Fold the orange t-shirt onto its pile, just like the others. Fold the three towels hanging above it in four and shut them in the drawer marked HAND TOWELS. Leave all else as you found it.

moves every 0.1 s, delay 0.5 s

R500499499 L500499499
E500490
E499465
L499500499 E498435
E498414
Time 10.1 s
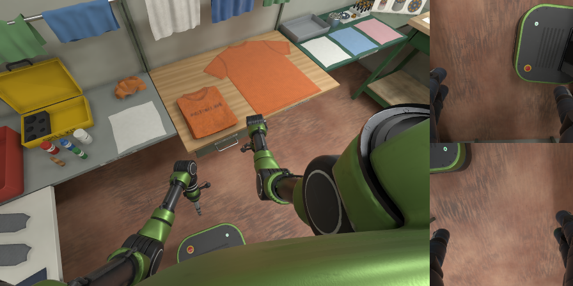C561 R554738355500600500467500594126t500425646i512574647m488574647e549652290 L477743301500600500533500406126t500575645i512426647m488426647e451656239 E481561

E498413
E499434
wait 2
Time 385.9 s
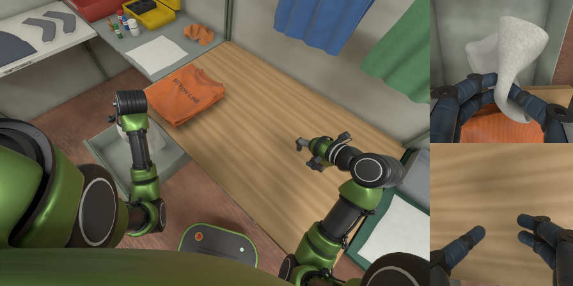C561 R578647316502593536566526429039t500472645i512527646m488528647e560658228 L422659360486598515433480572005t500511643i512489645m488489645e450657268 E515560

L479514522505500505500
L479515521505500504500
L482515518505501504500
L485513514504500503500
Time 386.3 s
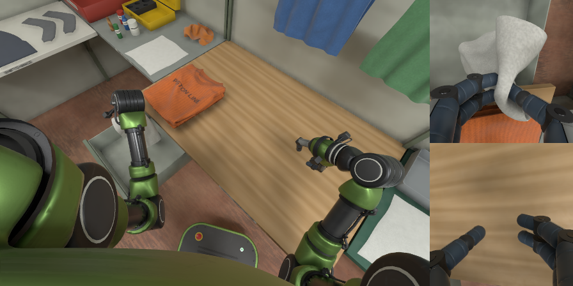C561 R578647316502593536566526429039t500472645i512527646m488528647e560658228 L414661368480596522435470570004t500511643i512489644m488489645e449657270 E515560

L490510510503500503500
L494506507
L497502503
hold
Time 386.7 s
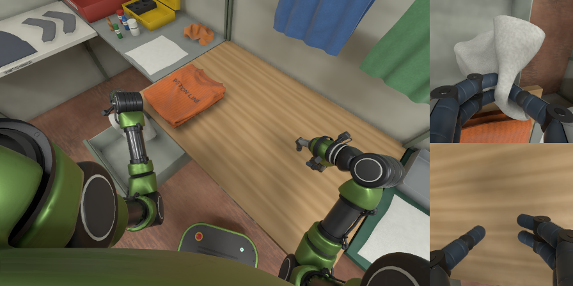C561 R578647316502593536566526429039t500472645i512527646m488528647e560658228 L407665375475593526436464568004t500511643i512489644m488489645e448656272 E515560

hold
hold
L500499499
hold
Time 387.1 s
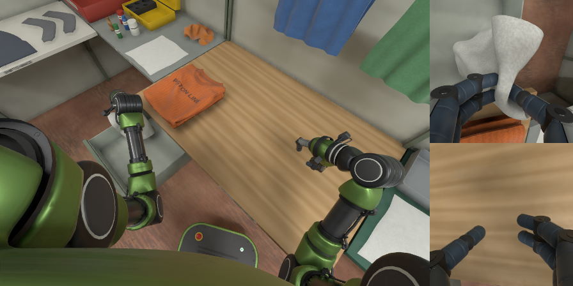C561 R578647316502593536566526429039t500472645i512527646m488528647e560658228 L403670380472591530438459567004t500511643i512489644m488489645e447656273 E515560

hold
hold
hold
hold
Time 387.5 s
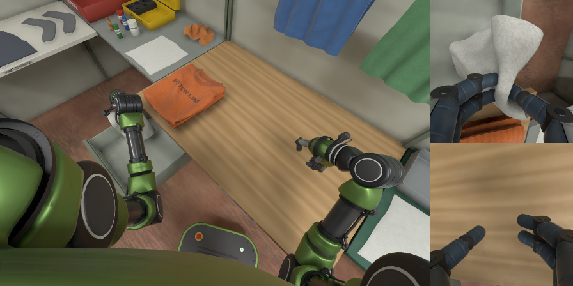C561 R578647316502593536566526429039t500472645i512527646m488528647e560658228 L402670380472591530438459567004t500511643i512489644m488489645e447656273 E515560

hold
hold
hold
hold
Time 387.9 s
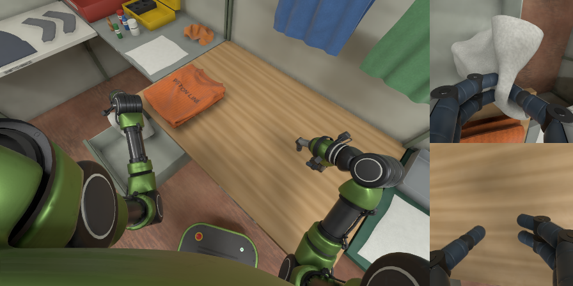C561 R578647316502593536566526429039t500472645i512527646m488528647e560658228 L402670380472591530438459567004t500511643i512489644m488489645e447656273 E515560

hold
hold
hold
hold
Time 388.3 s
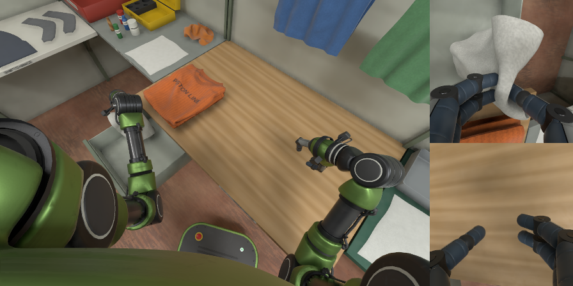C561 R578647316502593536566526429039t500472645i512527646m488528647e560658228 L402670380472591530438459567004t500511643i512489644m488490645e447656273 E515560

hold
hold
hold
hold
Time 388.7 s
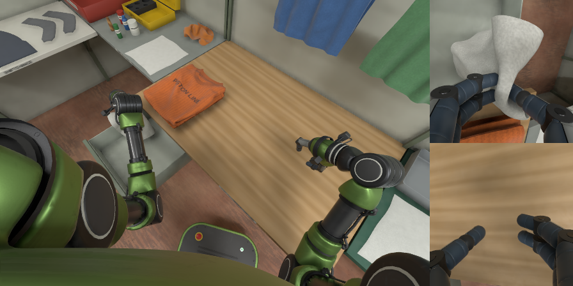C561 R578647316502593536566526429039t500472645i512527646m488528647e560658228 L402670380472591530438459567004t500511643i512489644m488489645e447656273 E515560

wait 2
L502498497
L504497496500500500500
L507496492499500499500
L510495489497500498500
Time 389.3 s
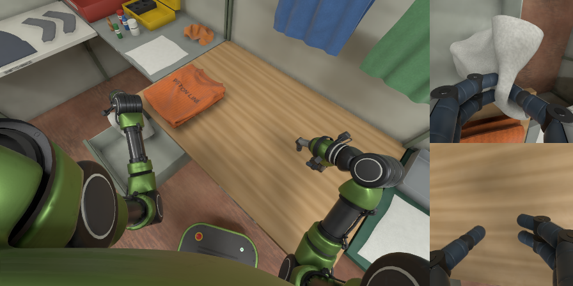C561 R578647316502593536566526429039t500472645i512527646m488528647e560658228 L402670380472591530438459567004t500511643i512489644m488489645e447656273 E515560

L514494485496500496500
L518493483495500495500
L520494481495500495500
L521494480494500495500
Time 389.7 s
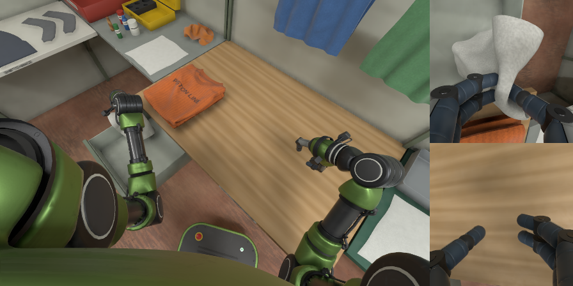C561 R578647316502593536566526429039t500472645i512527646m488528647e560658228 L403669380472591530438459567004t500511643i512489644m488489645e447656273 E515560

L521495479494500494500
L521496480493500494500
L521497480493500494500
L520498480493500494500
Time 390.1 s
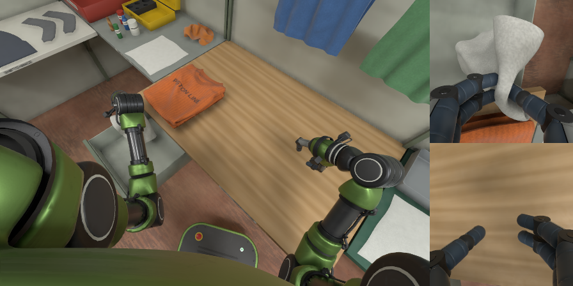C561 R578647316502593536566526429039t500472645i512527646m488528647e560658228 L408668375477594525436466569004t500511643i512489644m488489645e448657271 E515560

L520499481493501493500
L519500481492500493500
L519501482492500493500
L518502482492500493500
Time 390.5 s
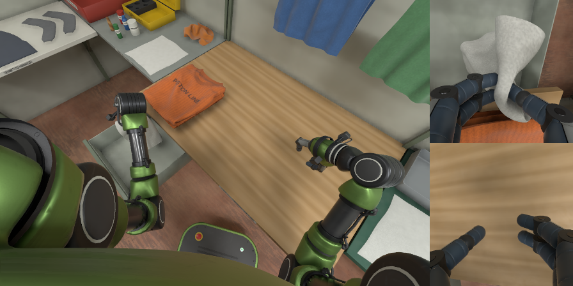C561 R578647316502593536566526429039t500472645i512527646m488528647e560658228 L416666368483597518434475571004t500511643i512489645m488489645e449657270 E515560

L517504483492500492500
L516506484492500492500
L513506487493500494500
L511505489495500495500i500516493
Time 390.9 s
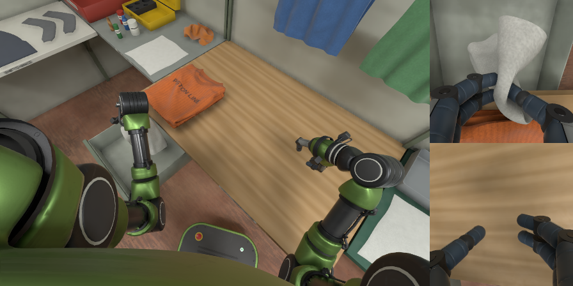C561 R578647316502593536566526429039t500472645i512527646m488528647e560658228 L423667361491599509432487572004t500511643i512489645m488489645e450657269 E515560

L507504493496500496500
L505502495
L502501497498500498500
L501501498
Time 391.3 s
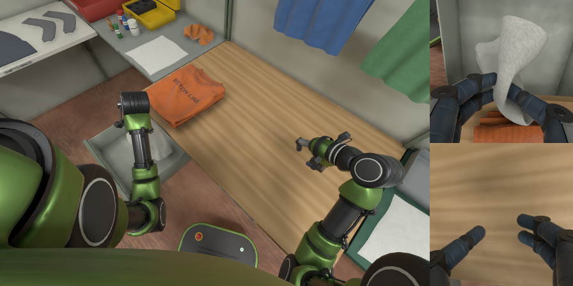C561 R578647316502593536566526429039t500472645i512527646m488528647e560658228 L430668355500600500432500573004t500510642i512488645m488489645e450657269 E515560

L499503499498500498500
L499504500
L498506501497500498500
L498508501497501497500
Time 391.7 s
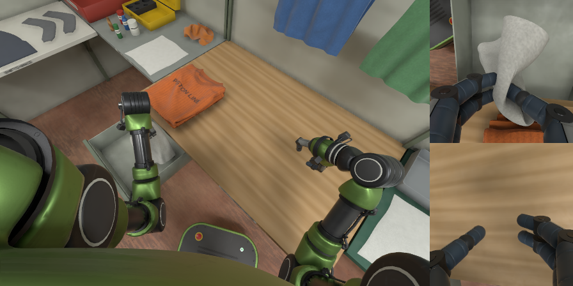C561 R578647316502593536566526429039t500472645i512527646m488528647e560658228 L432670353504600496432506573004t500510642i512488645m488489646e450657268 E515560

L498510502496501496500
L497512503496500496500
L496514504495500495500
L495516504495500495500
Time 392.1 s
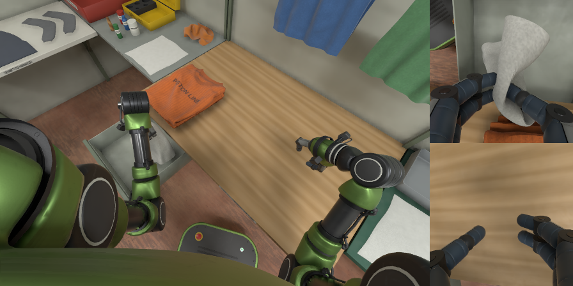C561 R578647316502593536566526429039t500472645i512527646m488528647e560658228 L432671353506600493432509573004t500510642i512488645m488489646e450657269 E515560

L494518505495500495500
L494518505495500495500t500482491
L493518506495500495500
L493519507496500496500
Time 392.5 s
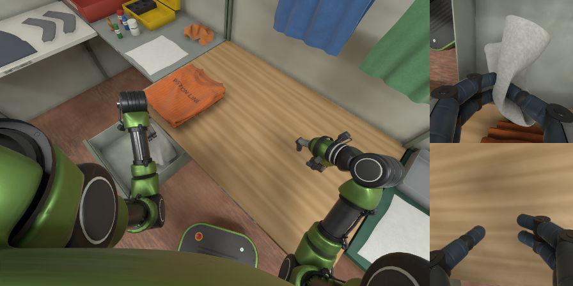C561 R578647316502593536566526429039t500472645i512527646m488528647e560658228 L431675354511599488433516572004t500510642i512488645m488488646e449657271 E515560

L492519508496500496500
L492519509496500496500
L491519509496500496500
L490519509496500496500
